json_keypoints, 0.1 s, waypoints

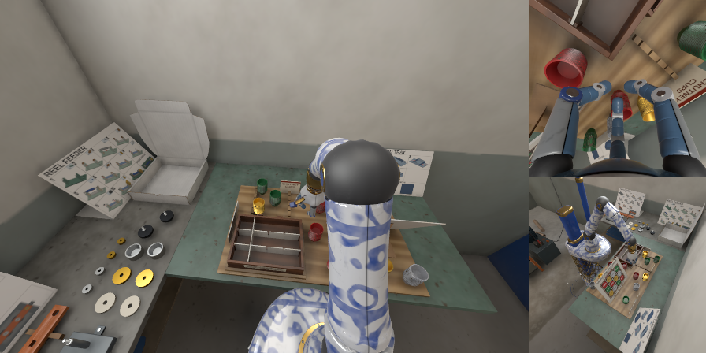R 516 16 938, 17 -2 -99, 98 10 16, 22, tips 0 -19 147, 16 10 147, -16 9 146. Base. Camera 23 158 1566, 73 6 -68, 8 -100 0
{"arm": {"points": [496.0, 18.9, 1056.4, 495.6, 14.0, 934.7, 536.6, 18.2, 941.6], "thumb": [0.0, -19.0, 146.7], "index": [16.4, 9.7, 146.7], "middle": [-16.0, 9.3, 146.2]}, "base": [0.0, 0.0, 0.000]}

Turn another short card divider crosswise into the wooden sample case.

{"arm": {"points": [552.6, -98.4, 1057.1, 554.9, -109.4, 935.8, 591.9, -90.3, 942.0], "thumb": [0.0, -19.3, 147.1], "index": [15.3, 8.5, 146.3], "middle": [-15.7, 9.1, 146.7]}}
